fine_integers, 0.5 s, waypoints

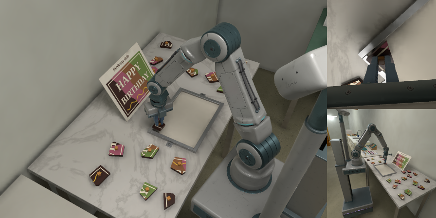R 493 2 52, 0 0 -100, -45 -89 0, 12. Base. Camera -106 705 1124, 43 -53 -73, -78 -63 0
49290,216,5218,-30560,7221,-31,1212,0,0,0

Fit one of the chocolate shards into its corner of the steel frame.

49246,186,4781,-30470,7632,-44,1078,1,0,0
